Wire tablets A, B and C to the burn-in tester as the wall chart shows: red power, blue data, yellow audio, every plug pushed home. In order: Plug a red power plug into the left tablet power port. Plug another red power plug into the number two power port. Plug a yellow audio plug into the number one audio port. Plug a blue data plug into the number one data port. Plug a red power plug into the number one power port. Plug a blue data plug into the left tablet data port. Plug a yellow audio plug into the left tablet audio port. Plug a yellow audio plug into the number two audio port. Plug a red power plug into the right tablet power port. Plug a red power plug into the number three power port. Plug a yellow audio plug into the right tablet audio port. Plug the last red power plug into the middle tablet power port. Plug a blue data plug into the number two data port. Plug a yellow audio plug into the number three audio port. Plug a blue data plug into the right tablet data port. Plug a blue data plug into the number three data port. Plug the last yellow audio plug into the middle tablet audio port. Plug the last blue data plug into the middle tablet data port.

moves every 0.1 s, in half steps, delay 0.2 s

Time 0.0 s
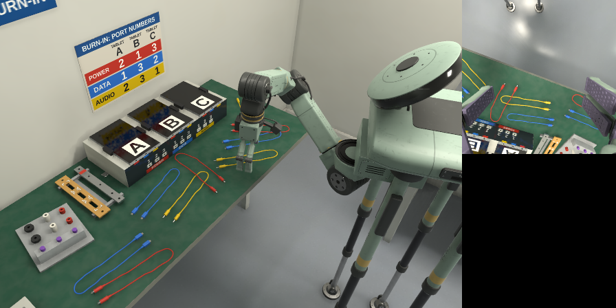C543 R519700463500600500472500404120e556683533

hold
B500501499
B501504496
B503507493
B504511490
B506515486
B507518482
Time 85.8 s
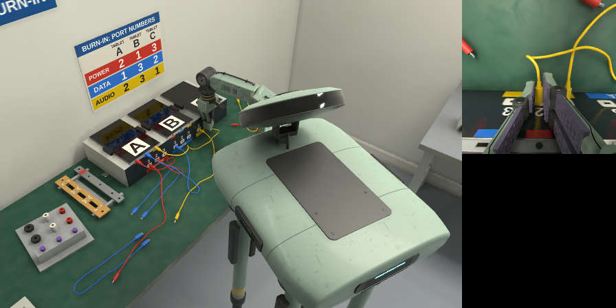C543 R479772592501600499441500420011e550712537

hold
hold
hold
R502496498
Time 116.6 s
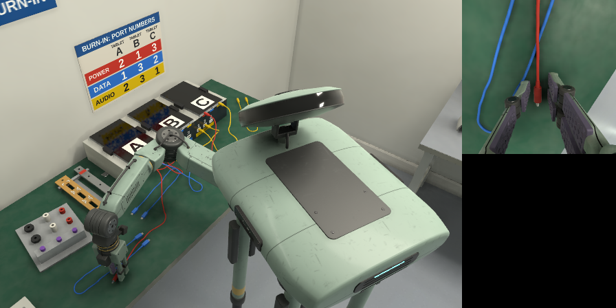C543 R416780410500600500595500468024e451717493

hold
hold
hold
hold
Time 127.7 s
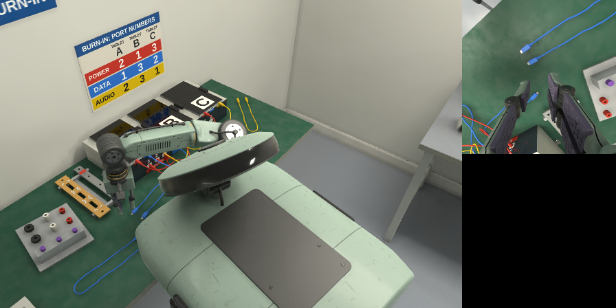C543 R423744444500600502401500488027e504697481

R523576470496584500500e511522507
R511578485496576500500e510510501
R503570494498560500500e506498497
R502540498498532500500e504496496
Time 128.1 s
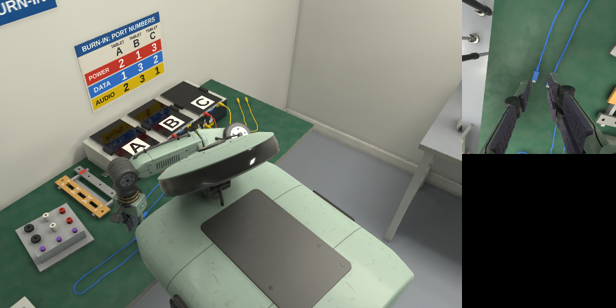C543 R429760436500600501413500549027e507700482

R500512500e504498498
R500498502500502500500e502500500
R500498500
hold
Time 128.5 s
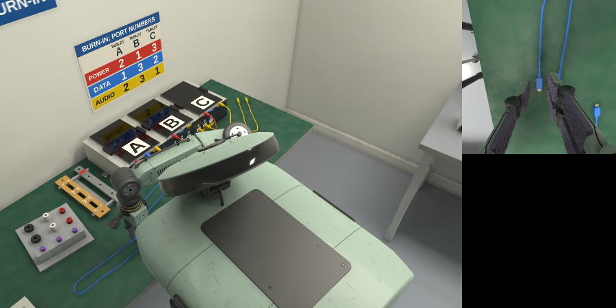C543 R429765436500600500421500562027e508700481

R500504500
R502524504
R503546506
R502552504
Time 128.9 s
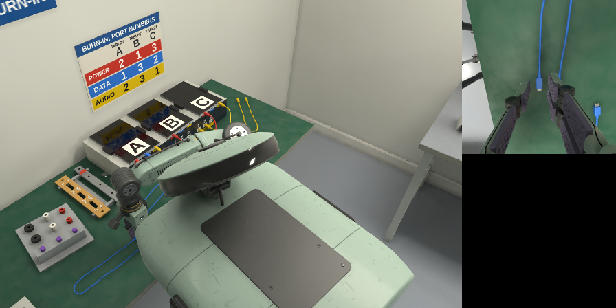C543 R430767437500600500421500562027e508701482

R502548502500500502500
R500540504
R498530502500500500473
R498516500
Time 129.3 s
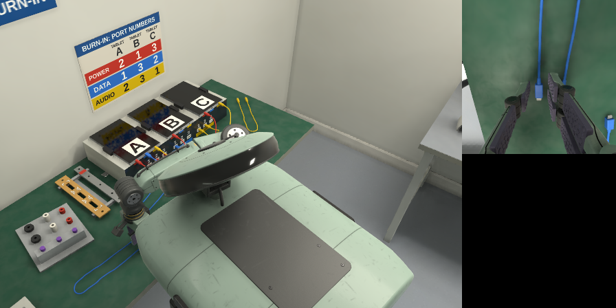C543 R430778438500600500421500562027e507705483

hold
hold
hold
hold
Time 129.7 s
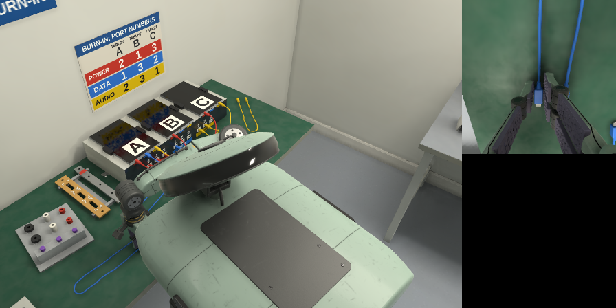C543 R430780438500600500421500562013e506705484

hold
hold
hold
hold
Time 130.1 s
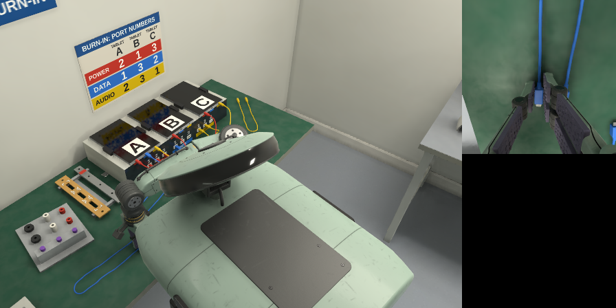C543 R430780438500600500421500562012e506705484

hold
R502472500500498502500
R502440498500494502500
R502424500500484500500
R502420504500474498500
R506414518500468498500
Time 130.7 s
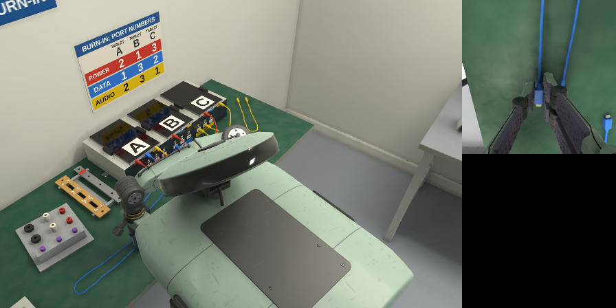C543 R430771437499600500419499559012e509703482

R511414535500466498500
R518432567500464498500
R524454594500460498500e548534496
R529478608500458500500e559522483
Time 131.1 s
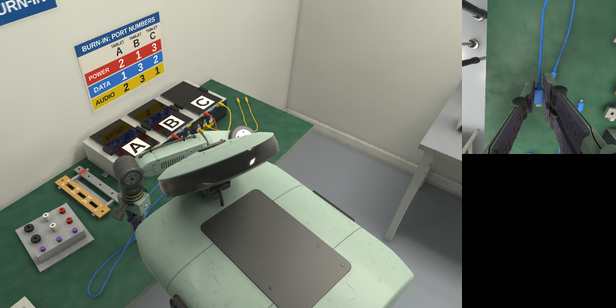C543 R432753443499600500407499538012e514706482

R532492614502458500500e564500470
R532500612502462500500e552496471
R532500616502460500500e540498476
R532502612504460500500e527510488
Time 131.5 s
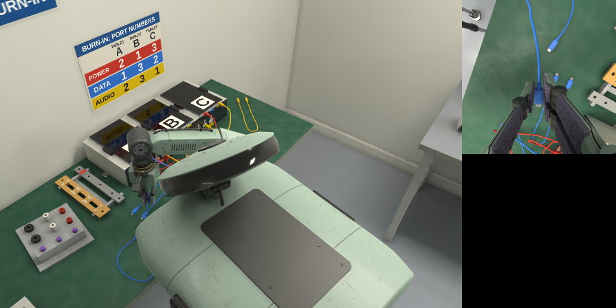C543 R438748466499600499400499508012e527709477

R532502610504462500500e519496486
R532502610502462498500e511500493
R532500610502460500500e504496496
R530502610502460500500e498492498
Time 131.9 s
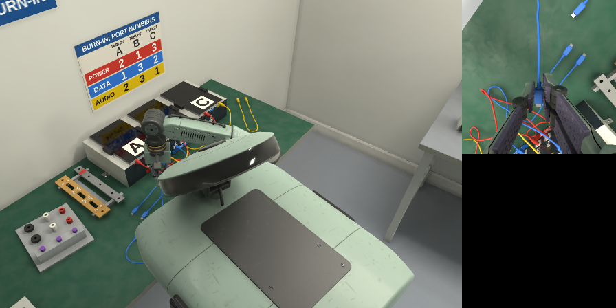C543 R445748490499600499402499480012e531710475

R529500606504464500500e491502507
R529500604504464500500e483514515
R529502604502462500500e477512518
R529502602502464498500e475488510
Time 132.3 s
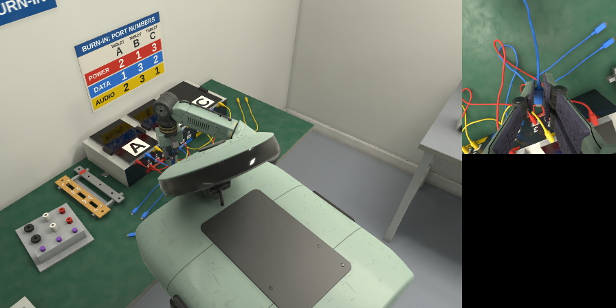C543 R451748513499600499412499452012e529711476

R529502602504464498500e469486513
R529500602504464500500e465498517
R527504600502466500500e458508522
R526514596502474500500e454514524
